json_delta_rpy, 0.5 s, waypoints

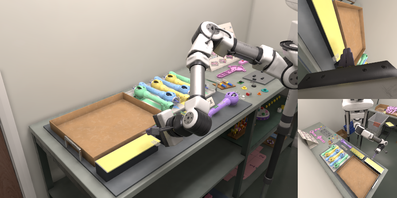R 782 170 144, 60 -59 -54, 38 -39 84, 0. Base. Camera 780 923 663, 1 -89 -46, -100 -1 0

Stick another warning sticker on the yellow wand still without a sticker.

{"arm": {"position": {"x": 0.0, "y": -0.1, "z": 0.0}, "rotation": {"roll": -0.3, "pitch": 0.0, "yaw": 0.0}}, "base": {"forward": -25.1, "left": -30.5, "turn_left": -4.0}}
